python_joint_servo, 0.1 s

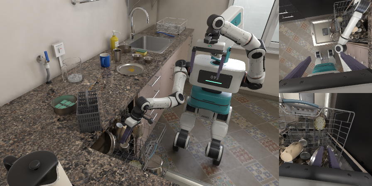R joints 69 -12 42 57 126 87 -114, 679 -388 745, 30 -30 -90, 94 -4 33, 20. L joints 148 -11 -107 40 -30 115 -123, 369 -54 1115, 0 0 -100, 0 -100 0, 128. Torso joints 155. Camera 1347 12 1553, -77 -35 -53, -42 91 1
right.servo_j([1.208, -0.206, 0.725, 0.997, 2.207, 1.515, -1.982])
right.gripper.move(0.020)
left.servo_j([2.580, -0.199, -1.875, 0.701, -0.531, 2.010, -2.154])
left.gripper.move(0.128)
torso.move(0.155)

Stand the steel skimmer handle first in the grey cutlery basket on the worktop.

right.servo_j([1.136, -0.188, 0.740, 0.984, 2.222, 1.423, -1.975])
left.servo_j([2.580, -0.199, -1.875, 0.702, -0.531, 2.009, -2.154])
